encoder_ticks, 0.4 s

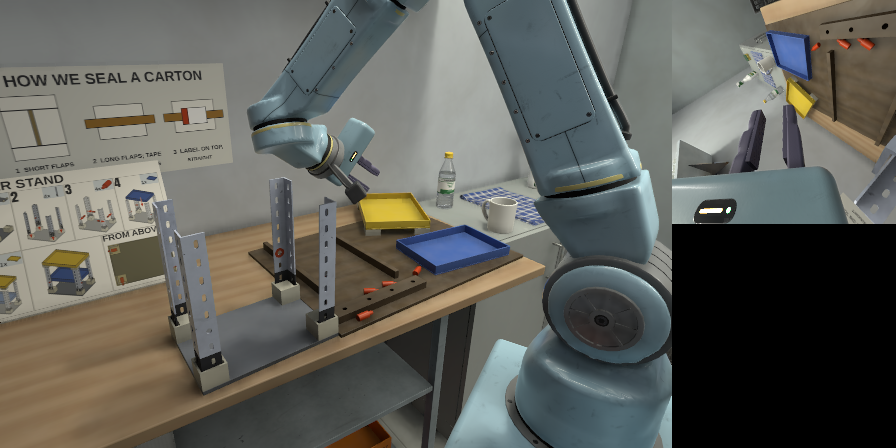R joints 6 22 13 117 -82 96 34, 437 -118 273, -26 -77 -58, 33 50 -80, 22. Torso joints 578. Base. Camera 90 480 480, 52 -77 -38, -83 -56 -1
2120,2300,2195,3379,1114,3145,2434,22,578,0,0,2048

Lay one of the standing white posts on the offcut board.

2050,2309,2193,3317,1126,3246,2587,22,578,0,0,2048
